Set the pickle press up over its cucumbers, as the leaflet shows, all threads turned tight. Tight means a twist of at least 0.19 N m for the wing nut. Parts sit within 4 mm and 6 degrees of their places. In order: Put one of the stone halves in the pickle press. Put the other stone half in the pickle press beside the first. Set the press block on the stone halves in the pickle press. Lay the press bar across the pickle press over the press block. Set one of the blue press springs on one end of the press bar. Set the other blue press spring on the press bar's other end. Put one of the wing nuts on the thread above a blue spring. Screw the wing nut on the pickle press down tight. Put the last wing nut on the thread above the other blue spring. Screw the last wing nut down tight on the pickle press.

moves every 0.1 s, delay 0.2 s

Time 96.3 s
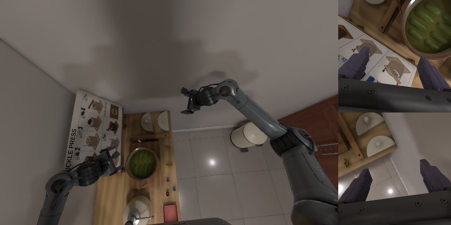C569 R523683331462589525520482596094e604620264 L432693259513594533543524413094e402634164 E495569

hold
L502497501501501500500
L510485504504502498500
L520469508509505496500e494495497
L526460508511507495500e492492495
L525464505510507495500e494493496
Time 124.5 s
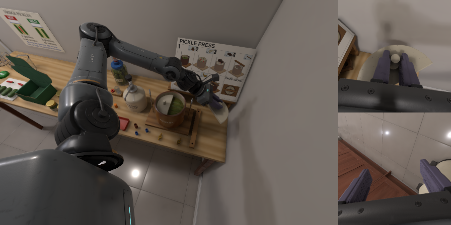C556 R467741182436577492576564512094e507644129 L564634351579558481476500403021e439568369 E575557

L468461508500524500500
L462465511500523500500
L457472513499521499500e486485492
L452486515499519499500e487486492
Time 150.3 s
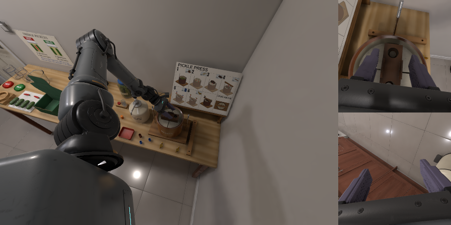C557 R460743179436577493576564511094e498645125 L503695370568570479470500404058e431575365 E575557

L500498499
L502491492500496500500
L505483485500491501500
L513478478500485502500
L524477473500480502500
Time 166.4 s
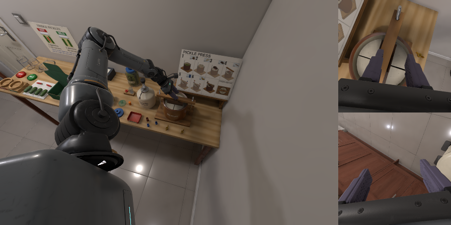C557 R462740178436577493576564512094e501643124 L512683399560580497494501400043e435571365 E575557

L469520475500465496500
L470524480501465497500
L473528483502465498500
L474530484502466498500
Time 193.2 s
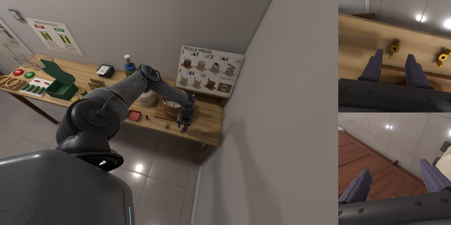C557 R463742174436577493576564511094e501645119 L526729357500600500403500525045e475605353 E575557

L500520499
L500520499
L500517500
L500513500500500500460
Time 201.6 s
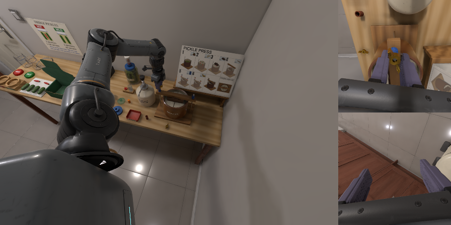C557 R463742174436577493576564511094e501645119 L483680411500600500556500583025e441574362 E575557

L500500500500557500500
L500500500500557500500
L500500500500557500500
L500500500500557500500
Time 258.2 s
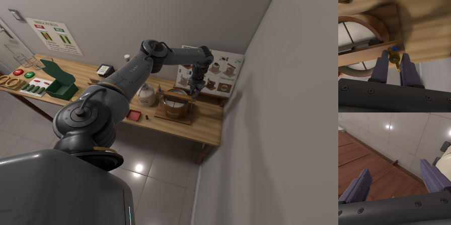C557 R463742174436577493576564511094e501645119 L542679394500600500570500429025e485581357 E575557

L500500500500559500490e504490500
L500499500500559500505
L500499500501550500540
L500499500500509500500
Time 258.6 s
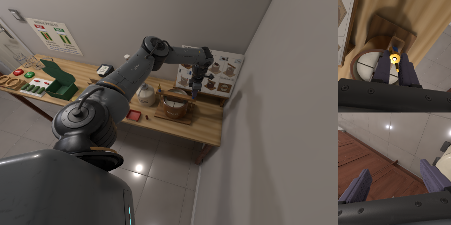C557 R463742174436577493576564511094e501645119 L542680394500600500488500401020e486578357 E575557

L500500500500465500500
L500500500500445500500
L500500500500442500500
L500500500500442500500
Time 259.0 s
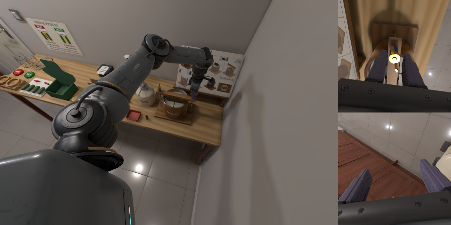C557 R463742174436577493576564511094e501645119 L542679394500600500473500404039e486577357 E575557

L500500500499442500500
L500500500500442500500
L500500500500443500500
L500500500500442500500
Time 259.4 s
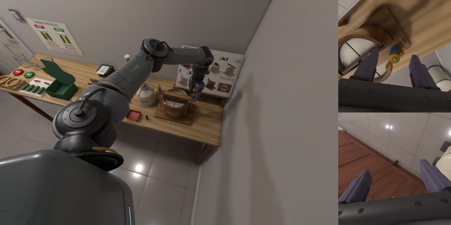C557 R463742174436577493576564511094e501645119 L542679394500600500558500419060e485581357 E575557

L500500500500442500500
L500500500500443500500
L500500500500442500465e499503499
L500500500500442500500
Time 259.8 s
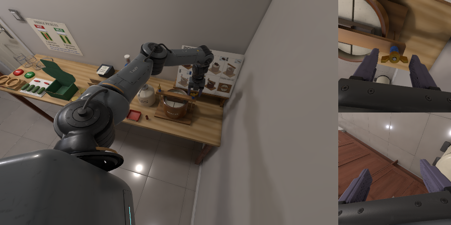C557 R463742174436577493576564511094e501645119 L542679394500600500600500493060e485584357 E575557

L501500500500446499500
L500501500500465500500
L499500500500489500500
L500500499500519500500
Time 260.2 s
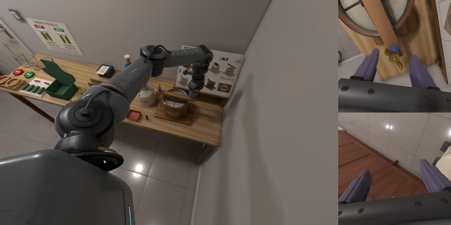C557 R463742174436577493576564511094e501645119 L543679394500600500570499572052e484586357 E575557

L499500500500542500500
L500500500500552500500
L500500500500553500497
L500500500500553500496
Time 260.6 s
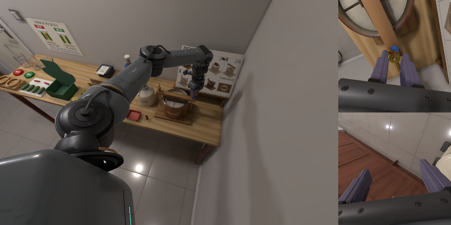C557 R463742174436577493576564511094e501645119 L542680394500600500583499556025e484586357 E575557

L500500500500554500509e503491501
L500500500501553500500
L500500500501553500500
L500500500500554500500
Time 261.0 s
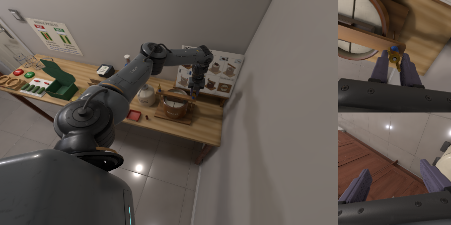C557 R463742174436577493576564511094e501645119 L542680394501600500598499478025e485583357 E575557

L500500500500552501500
L500500500500545500500
L500500500500537500500
L500499500500528500500
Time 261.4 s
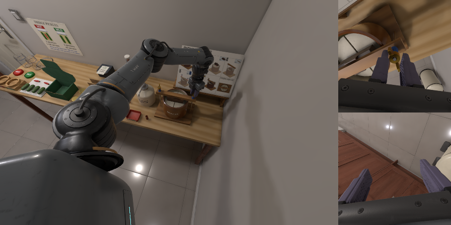C557 R463742174436577493576564511094e501645119 L542680394500600500551500414025e486580357 E575557

L500499500500521500500
L500499500500519500500
L500499500500518500500
L500499500500514500500
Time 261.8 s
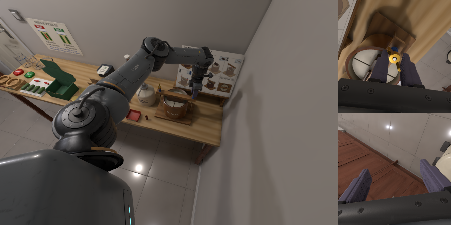C558 R463742174436577493576564511094e501645119 L542680394500600500509500400026e486579357 E575557

L500500500500499500500
hold
hold
hold
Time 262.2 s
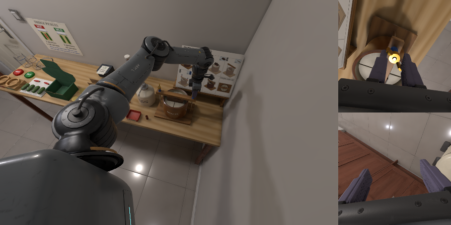C558 R463742174436577493576564511094e501645119 L542680394500600500497500400028e486579357 E575557

hold
L500500500500501500518
hold
hold
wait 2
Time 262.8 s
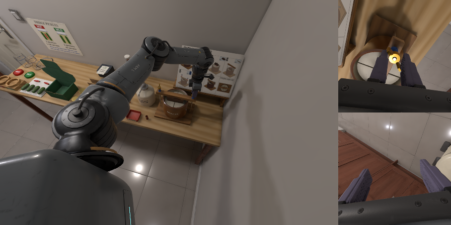C557 R463742174436577493576564511094e501645119 L542680394500600500499500400027e486579357 E575557

hold
L500499500
L500492500
L500483500
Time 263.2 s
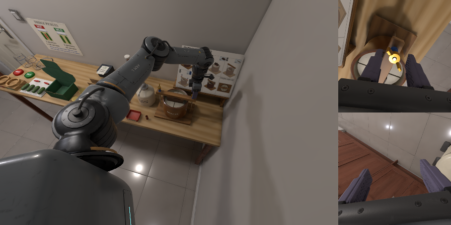C557 R463742174436577493576564511094e501645119 L542680394500600500498500400045e486579357 E575557

L501479496
L501482489
L503486478
L506488466
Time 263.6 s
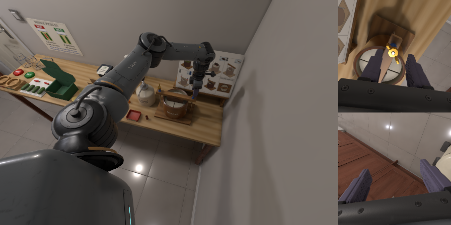C557 R463742174436577493576564511094e501645119 L543672393500600500498500400045e484576358 E575557

L508490455
L507494449
L507498446
L506501446
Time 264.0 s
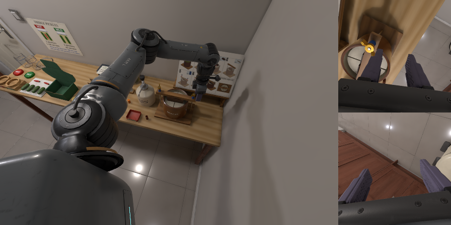C557 R463742174436577493576564511094e501645119 L545667376500600500498500400045e479573360 E575557

L507502450e508498498
L507502456
L507501466
L504502477
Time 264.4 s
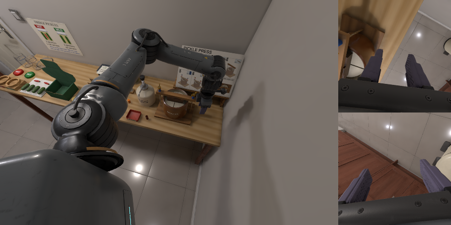C558 R463742174436577493576564511094e501645120 L548668353500600500498500400045e479573360 E575557

L502501487
hold
hold
hold
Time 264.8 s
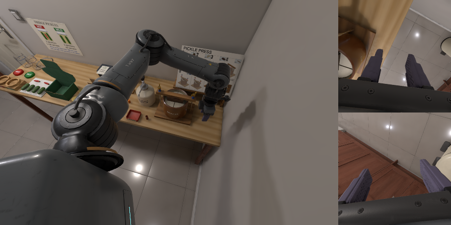C557 R463742174436577493576564511094e501645120 L550668344500600500498500400045e483573359 E575557

hold
hold
hold
hold
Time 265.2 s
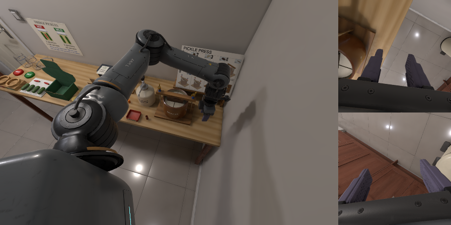C557 R463742174436577493576564511094e501645120 L550668345500600500498500400045e483573359 E575557

hold
hold
hold
hold
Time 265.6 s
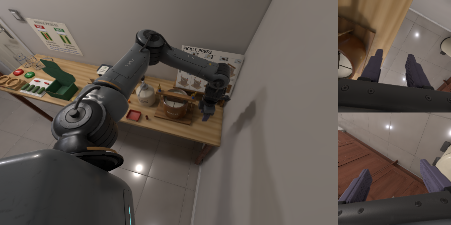C557 R463742174436577493576564511094e501645119 L550668345500600500498500400045e483573359 E575557

done
